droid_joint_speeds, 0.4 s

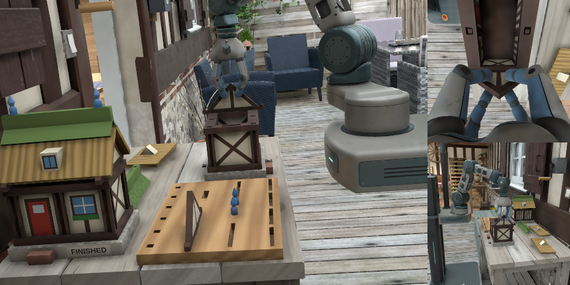R joints 80 -44 16 101 1 62 8, 399 -391 219, 1 -1 -100, 71 -70 2, 38, tips 0 -29 158, 28 0 158, 0 29 158, -29 0 158. Torso joints 585. Base. Camera 315 1115 460, 10 -96 -25, -99 -8 -10

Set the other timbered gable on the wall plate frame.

[-0.10, 0.02, -0.22, -0.10, 0.01, 0.34, 0.07, 0.73, 0.000, -0.008, 0.000, 0.006, 0.000, 0.000, 0.000, 0.008, 0.000, -0.008, 0.000, 0.000, 0.000, 0.000, 0.000, 0.000]
